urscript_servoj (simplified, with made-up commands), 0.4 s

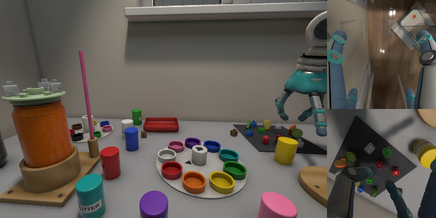R joints 78 139 -104 130 89 -59 -31, 195 -588 98, 9 -13 -99, 80 60 0, 24, tips 0 -19 123, 96 0 109, 0 18 123, -95 0 110. L joints 96 71 -52 107 -64 113 -25, 388 266 340, 0 0 -100, 0 -100 0, 126, tips 0 73 123, 73 0 123, 0 -73 123, -73 0 123. Torso joints 393. Base. Head -42 16. Camera 147 -62 231, 71 -64 -28, -67 -74 0
right: servoj([1.3697, 2.4315, -1.8161, 2.2624, 1.5491, -1.0267, -0.5409])
right: rq_move(207)
right: set_thumb([0.000, -0.019, 0.123])
right: set_index([0.096, 0.000, 0.109])
right: set_middle([0.000, 0.018, 0.123])
right: set_ring([-0.095, 0.000, 0.110])
left: servoj([1.6790, 1.2363, -0.9052, 1.8613, -1.1169, 1.9721, -0.4339])
left: rq_move(0)
left: set_thumb([0.000, 0.073, 0.123])
left: set_index([0.073, 0.000, 0.123])
left: set_middle([0.000, -0.073, 0.123])
left: set_ring([-0.073, 0.000, 0.123])
set_torso([0.393])
set_base([0.000, 0.000, 0.0000])
set_head([-0.7319, 0.2795])

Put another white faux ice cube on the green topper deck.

right: servoj([1.3398, 2.4135, -1.9755, 2.1672, 1.4938, -0.8568, -0.6023])
right: set_middle([0.000, 0.019, 0.123])
right: set_ring([-0.096, 0.000, 0.109])
left: servoj([1.6775, 1.2372, -0.9052, 1.8633, -1.1175, 1.9708, -0.4339])
set_base([0.000, 0.000, -0.0005])
